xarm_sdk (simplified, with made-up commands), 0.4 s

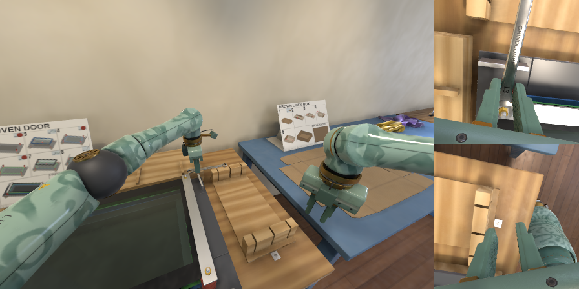R 438 -263 187, 0 0 -100, -72 -69 0, 24. L 668 83 151, 2 -5 -100, -97 -24 -1, 16. Base. Head 0 30. Camera 196 0 536, 87 0 -50, 0 -100 0
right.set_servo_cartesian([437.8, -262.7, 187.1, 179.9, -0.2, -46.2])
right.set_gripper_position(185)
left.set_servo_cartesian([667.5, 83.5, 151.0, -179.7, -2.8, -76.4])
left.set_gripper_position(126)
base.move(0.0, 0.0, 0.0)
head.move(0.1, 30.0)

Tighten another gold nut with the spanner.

right.set_servo_cartesian([437.7, -262.5, 187.2, 179.9, -0.3, -46.2])
left.set_servo_cartesian([668.2, 83.5, 147.4, -179.4, -3.9, -77.9])
left.set_gripper_position(4)
base.move(0.0, 0.1, 0.0)
